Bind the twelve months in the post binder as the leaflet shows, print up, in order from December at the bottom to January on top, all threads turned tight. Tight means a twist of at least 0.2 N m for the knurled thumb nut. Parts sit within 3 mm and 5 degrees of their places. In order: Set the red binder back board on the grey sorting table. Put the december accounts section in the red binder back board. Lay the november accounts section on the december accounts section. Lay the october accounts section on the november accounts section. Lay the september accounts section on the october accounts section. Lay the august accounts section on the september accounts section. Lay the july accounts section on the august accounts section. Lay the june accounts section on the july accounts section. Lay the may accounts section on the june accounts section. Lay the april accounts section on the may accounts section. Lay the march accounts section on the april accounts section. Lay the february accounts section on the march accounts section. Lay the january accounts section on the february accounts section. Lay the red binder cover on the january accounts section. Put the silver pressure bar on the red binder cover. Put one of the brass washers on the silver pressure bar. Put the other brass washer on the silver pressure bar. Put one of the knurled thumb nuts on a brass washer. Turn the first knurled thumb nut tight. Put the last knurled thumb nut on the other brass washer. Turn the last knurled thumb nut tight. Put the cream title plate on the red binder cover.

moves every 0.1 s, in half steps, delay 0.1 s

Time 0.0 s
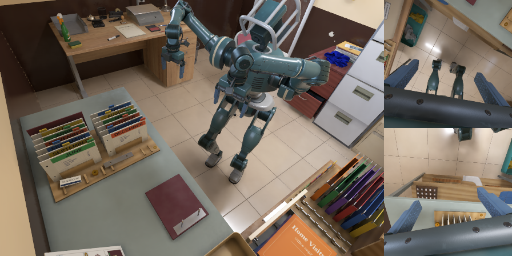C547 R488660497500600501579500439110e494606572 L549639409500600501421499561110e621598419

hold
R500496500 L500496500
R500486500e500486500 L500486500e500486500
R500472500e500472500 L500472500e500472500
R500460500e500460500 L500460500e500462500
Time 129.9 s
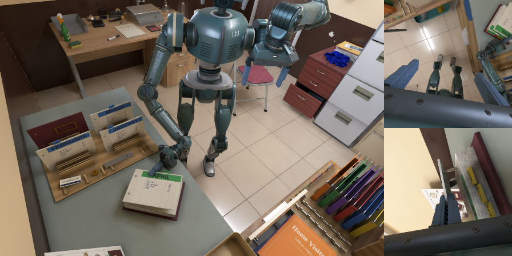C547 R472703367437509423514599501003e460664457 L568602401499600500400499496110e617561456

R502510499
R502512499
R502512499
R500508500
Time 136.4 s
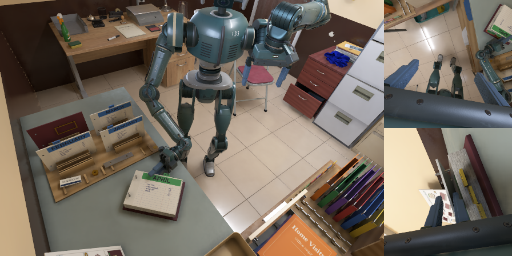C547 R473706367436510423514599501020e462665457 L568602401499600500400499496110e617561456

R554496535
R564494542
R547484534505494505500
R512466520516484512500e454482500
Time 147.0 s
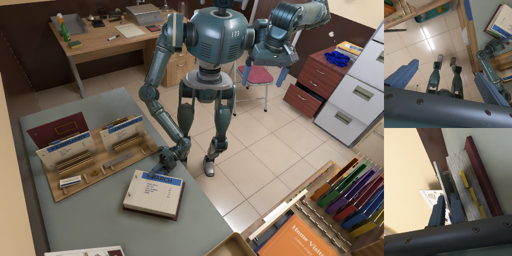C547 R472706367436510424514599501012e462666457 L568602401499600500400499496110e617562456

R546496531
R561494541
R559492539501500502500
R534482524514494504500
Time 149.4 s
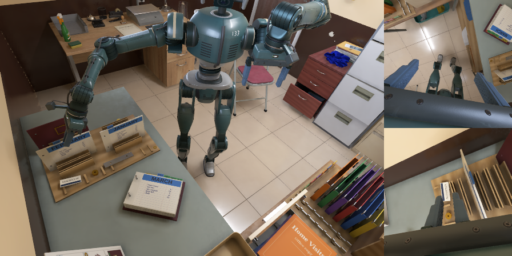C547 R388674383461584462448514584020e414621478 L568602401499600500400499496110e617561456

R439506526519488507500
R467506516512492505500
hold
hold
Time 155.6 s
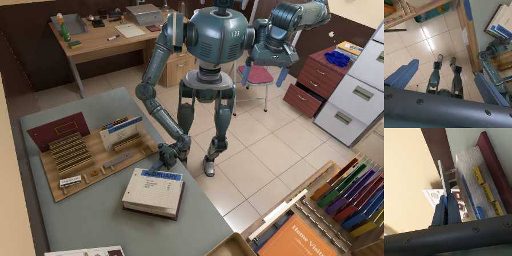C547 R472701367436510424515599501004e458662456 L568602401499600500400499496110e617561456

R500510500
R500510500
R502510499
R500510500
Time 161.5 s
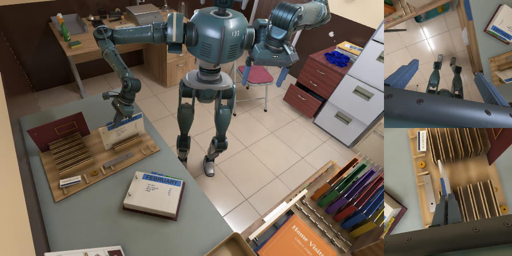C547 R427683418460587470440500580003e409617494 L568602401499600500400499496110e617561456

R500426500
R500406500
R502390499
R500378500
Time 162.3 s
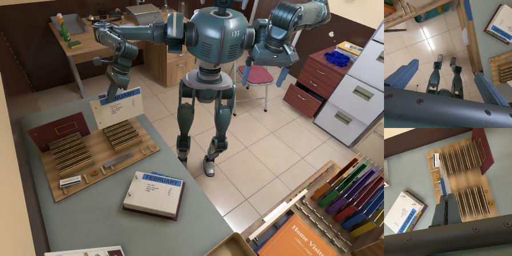C547 R429645416461585464445510583003e408612496 L568602401499600500400499496110e617561456

R555534430449526483500e504514463
R563550422448526484500
R568556418446526484500
R573566419448526484500
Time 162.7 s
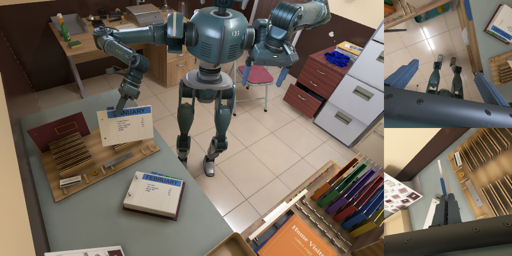C547 R441652401461572442465546581003e410615488 L568602401499600500400499496110e617561456

R573568419448526484500
R571572422446526484500
R569574428446526484500
R566580433446526484500e578586432
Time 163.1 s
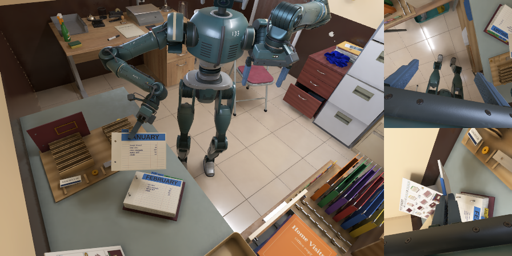C547 R455666384455551426487578562003e419629471 L568602401499600500400499496110e617561456

R564584438446526484500
R554582449448524486500
R547580460452522486500
R534568474459518489500
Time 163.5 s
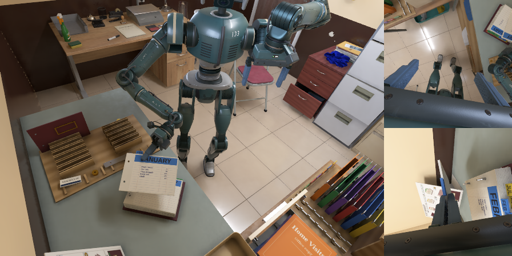C547 R468683371445527421506596528003e437648459 L568602401499600500400499496110e617561456

R523560485466514491500
R510552493473512491500
R505540496479508493500
R502522499489504497500
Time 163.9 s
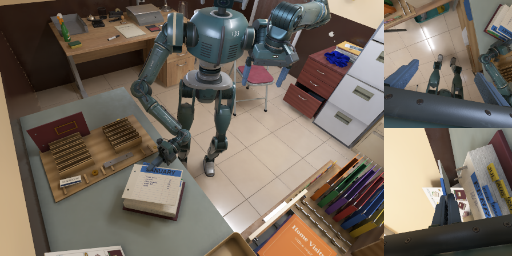C547 R472695368438512423515599504003e453660456 L568602401499600500400499496110e617561456

hold
R500500500
hold
hold
hold
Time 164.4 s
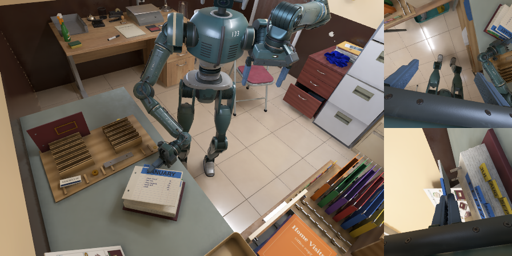C547 R472697368437511423516599501003e456661456 L568602401499600500400499496110e617561456

R500502500
R500504500
R500506500
R500506500
R500508500
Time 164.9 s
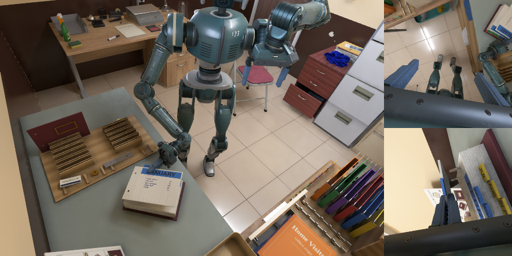C547 R472698368437511423516599501003e456662456 L568602401499600500400499496110e617561456

R500510500
R500510500
R500510500
R500510500
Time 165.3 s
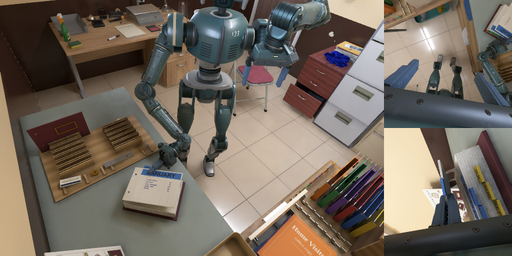C547 R472700367437511423516599501003e457662456 L568602401499600500400499496110e617561456

R500510500
R502510499499502498500
R502510499
R500510500
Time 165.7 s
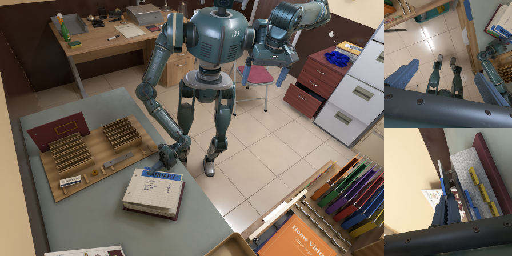C547 R472702367436511424516599500003e459663456 L568602401499600500400499496110e617561456

R501510502
R501510502
R501512502
R500512500
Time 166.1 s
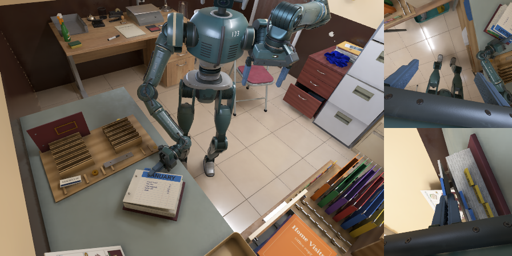C547 R472704367436510424516599499003e460664456 L568602401499600500400499496110e617561456

hold
hold
hold
R500500500
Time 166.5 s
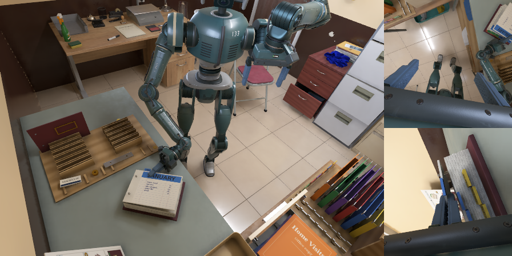C547 R472705367436509424515599499003e461664456 L568602401499600500400499496110e617561456

R499496498
R501496502
R501498504e493494498
R501504504
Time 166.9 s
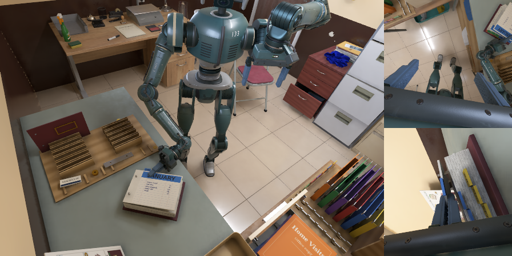C547 R472704367436511424516599500003e460664456 L568602401499600500400499496110e617561456

R501508502500500500500
hold
hold
hold
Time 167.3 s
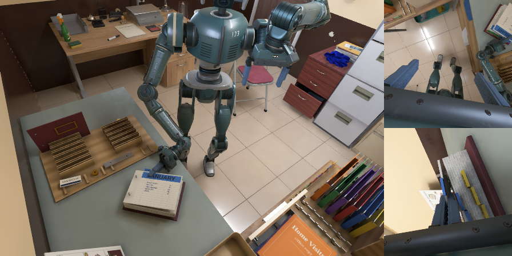C547 R472705367437511423516599500003e460664456 L568602401499600500400499496110e617562456

R500502500500500500510
R500502500500500500506
hold
hold
R507504510
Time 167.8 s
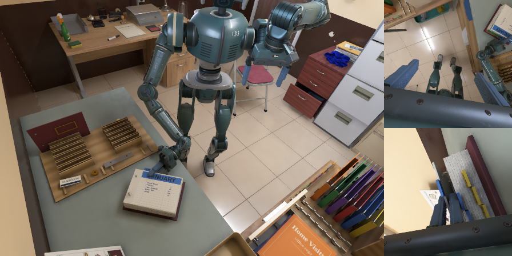C547 R472705367437510423516599500008e460664456 L568602402499600500400499496110e617561456

R520502526
R530500541
R535496548
R519484538509504502500
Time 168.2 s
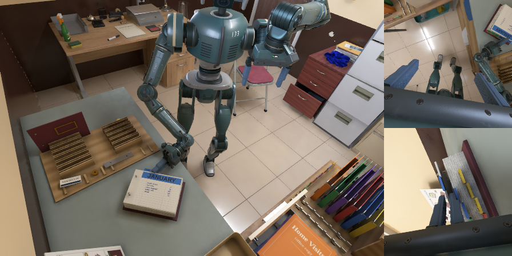C547 R476705373437511423516599500009e460665458 L568602401499600500400499496110e617562456

R490472517524510504500
R456460500539510506511
R428456495552506506500e435450491
R410458497558500506500e421438500
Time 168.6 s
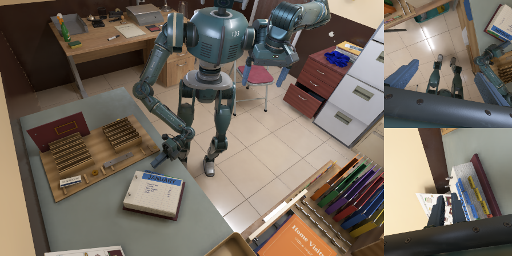C547 R472699377433524430514597521018e454663458 L568602401499600500400499496110e617561456

R398462498560492506500e413434510
R390464500557486504500e411432523
R385466506555480505500e414430535
R384468510551478504500e421428543
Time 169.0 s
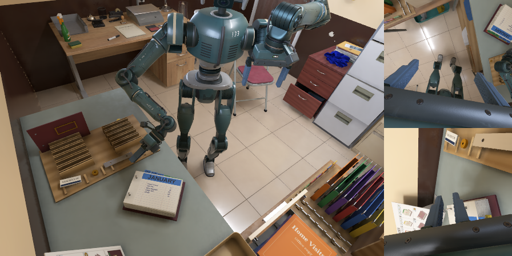C547 R450690377436549441506580560020e436649460 L568602401499600500400499496110e617562456

R383470514547476505500
R383472519545474504500
R382474523540474503500
R380474526537474504500
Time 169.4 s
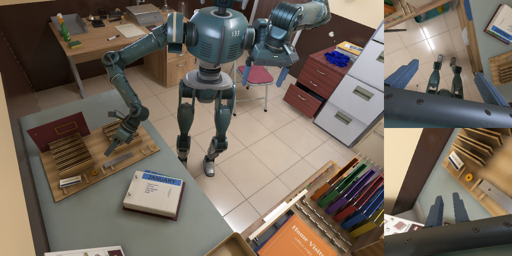C547 R425684380444566450490555583020e421634470 L568602401499600500400499496110e617561456

R383474529535472505500
R385476535532472503500
R386476539530474504500
R385478543528476504500
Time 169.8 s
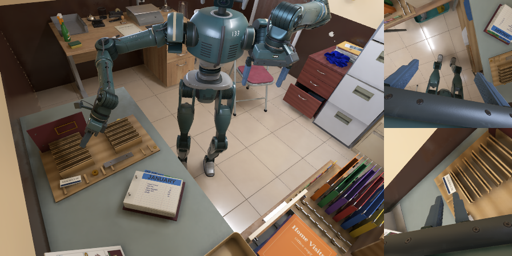C547 R400679387451576457472533590020e413624481 L568602401499600500400499496110e617561456

R389480548526476503500
R388480553524476504500
R389480556524478504500
R394482559521478502500
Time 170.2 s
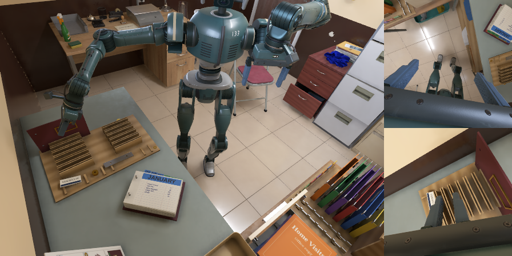C547 R376674397456582463456516588020e410618490 L568602401499600500400499496110e617561456

R403486561520480503500
R418494556518482503500
R436500547516484504500
R457504533511488503500
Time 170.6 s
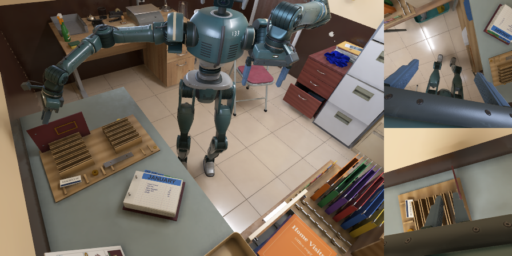C547 R357672409459586469444503582020e408615494 L568602401499600500400499496110e617561456

R482502516
hold
hold
hold
hold
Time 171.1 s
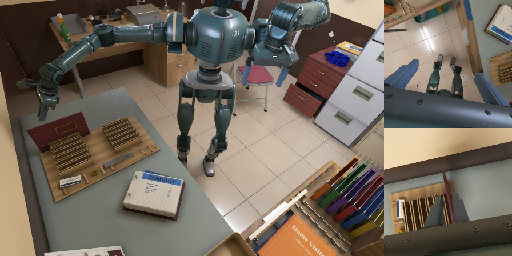C547 R353672412459586470440500580020e408615495 L568602401499600500400499496110e617561456

R501524498499500498500
R500544494
R500552494
R499548498
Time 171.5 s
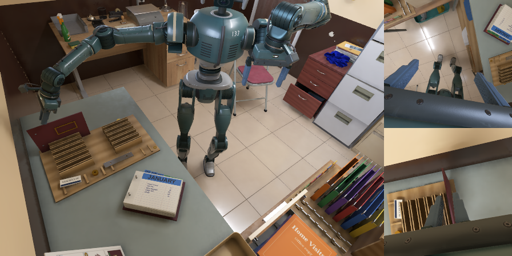C547 R353678411460587470441501580020e409616494 L568602401499600500400499496110e617561456

R501540502
R500528500498500501480
R502516499
R500506500
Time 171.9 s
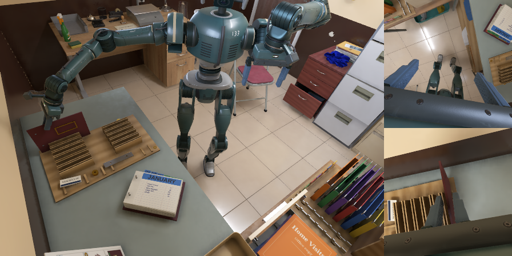C547 R353686411460586469441501580016e409619492 L568602401499600500400499496110e617561456

hold
hold
hold
R500498500
R500486500
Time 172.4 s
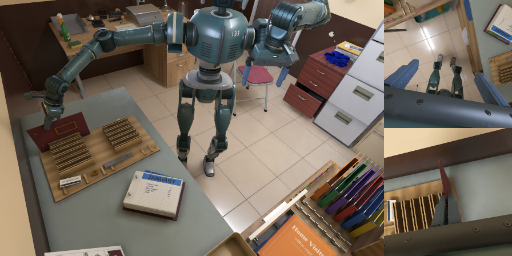C547 R353686411460586469441501580004e409619492 L568602401499600500400499496110e617561456

R500472500
R500460500
R502450499
R500434500
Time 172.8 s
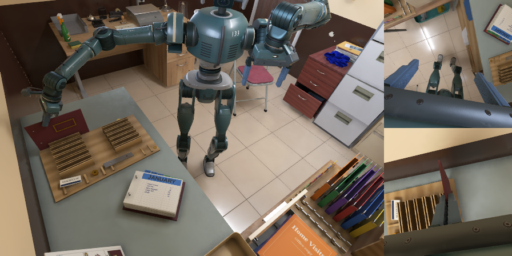C547 R353680411460586469440501580004e409617493 L568602401499600500400499496110e617561456

R507426496498502499500
R542442471491512496500
R578464445480522497500
R607482430476526496500
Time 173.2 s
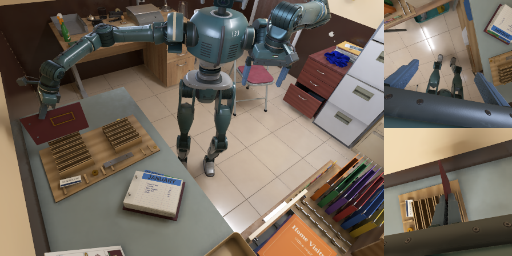C547 R359667408459585468445506584004e408614495 L568602402499600500400499496110e617561456

R614490432476524496500
R619498435474524495500
R622504438472526496500e509514464
R625508442469528494500e513518457
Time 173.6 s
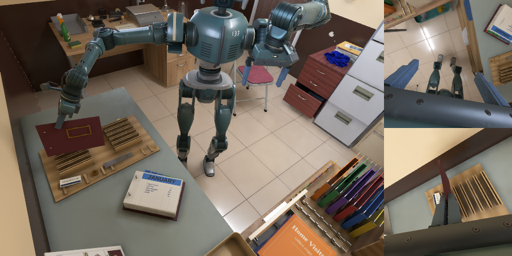C547 R383666394455580460462523589004e409617491 L568602401499600500400499496110e617561456

R622510447469530494500e517526451
R624518452467530493500e523534443
R624520454463530494500e529540442
R623524459459530493500e536544438
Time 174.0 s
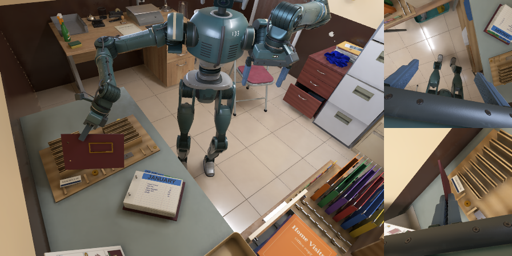C547 R410668383448571453482545587004e413622481 L568602401499600500400499496110e617561456

R625528463456530492500
R623532465452528493500
R620538470448528494500
R620544474444526493500
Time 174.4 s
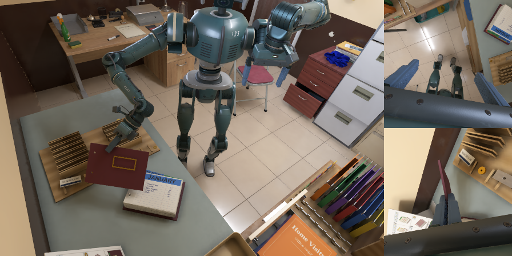C547 R436675375439556444502572569004e423633467 L568602401499600500400499496110e617561456

R618546477440522492500
R607550480440514492500
R592552486441508492500e579562480
R573552492448500494500e566550490
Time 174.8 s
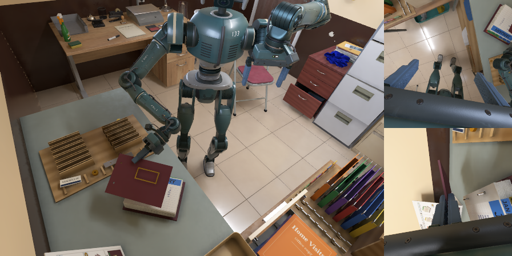C547 R460685370433533434515594532004e441650457 L568602401499600500400499496110e617561456

R554546493457494494500
R532542495467492495500
R518536497476492496500
R508520500487496498500
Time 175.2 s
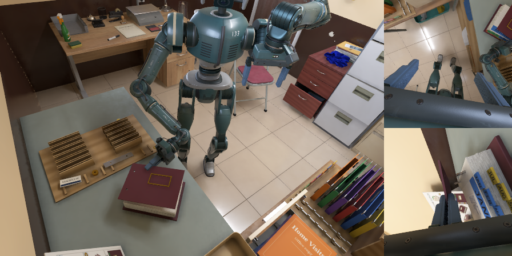C547 R470695369436515425519598504004e452659456 L568602401499600500400499496110e617561456

hold
hold
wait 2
R499500498
R499502498
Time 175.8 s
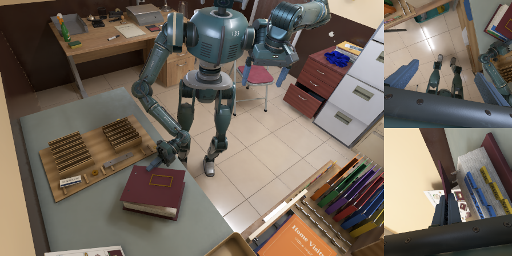C547 R471697369437513423520598501004e454661457 L568602401499600500400499496110e617561456

R499506498
R499508498
R499508498498500499500
R500508500
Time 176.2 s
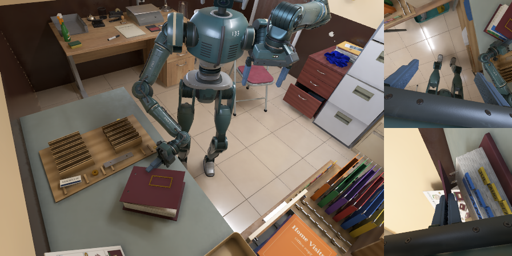C547 R470698368437513423520598501004e454661457 L568602401499600500400499496110e617561456

R498508501
R500510500
R500510500
R500510500
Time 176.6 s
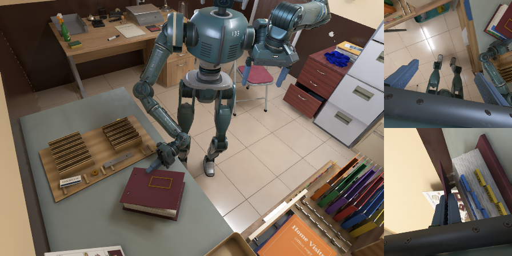C547 R470700368437513423520598500004e455662457 L568602401499600500400499496110e617561456

R500512500
R501512502
R501512502
R500510500
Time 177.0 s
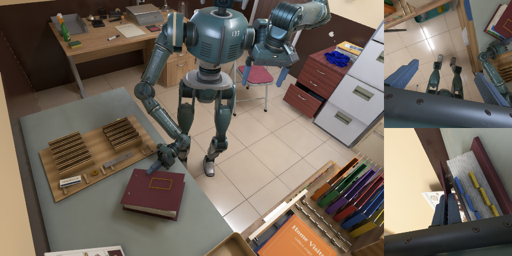C547 R470703368437513423520598500004e457663457 L568602401499600500400499496110e617561456

R500510500
R502506501
R503504503
R501502502
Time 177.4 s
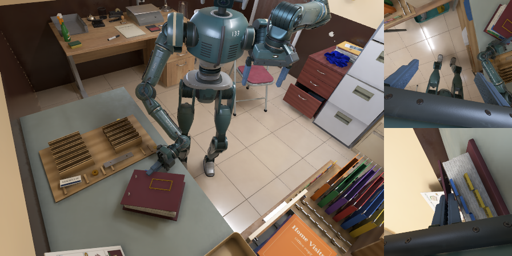C547 R470704368437512423519598499004e458663457 L568602401499600500400499496110e617561456

R496500501
R498500499
R501500496
hold
